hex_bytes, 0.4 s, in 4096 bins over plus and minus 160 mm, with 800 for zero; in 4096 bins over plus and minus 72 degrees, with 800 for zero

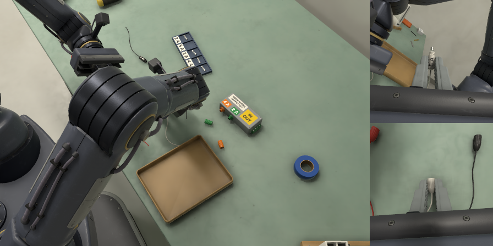R -98 815 523, -38 86 34, 66 0 75, 11. L -175 651 465, 56 2 -83, -68 -57 -47, 10. Camera 1691, -3 87 50, 100 4 0

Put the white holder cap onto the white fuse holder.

8827E26A97E97E87EBFFF87C76984D7C576E7CAFFC
